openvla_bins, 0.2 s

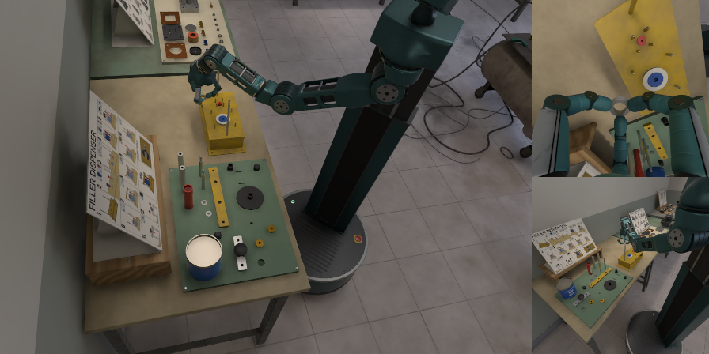R -242 -299 1491, -12 59 80, 72 61 -34, 24, tips 0 -21 136, 17 10 136, -17 10 136. Base. Camera 1974, 13 -59 -80

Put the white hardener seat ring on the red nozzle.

146 106 147 127 133 132 15 128 128 128 128 128 128 128 128 128 128 128 128
